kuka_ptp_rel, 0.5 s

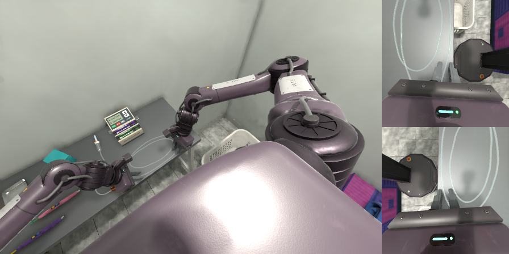R joints 63 62 -93 111 -53 -1 -144, 374 -158 15, -5 42 -91, 99 11 0, 15. L joints 52 42 -80 108 -61 -16 -132, 373 34 15, -3 -42 -91, -100 7 0, 16. Torso joints 770. Base. Camera 110 -44 648, 43 -33 -84, -61 -79 0

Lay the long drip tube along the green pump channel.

R: PTP_REL {A1 -0.04, A2 0.08, A3 0.01, A4 -0.14, A5 0.15, A6 0.15, A7 -0.23}
R: GRIP(0.5)
L: PTP_REL {A1 0.05, A2 -0.01, A3 0.02, A4 -0.09, A5 -0.03, A6 0.15, A7 -0.07}
L: GRIP(1.6)
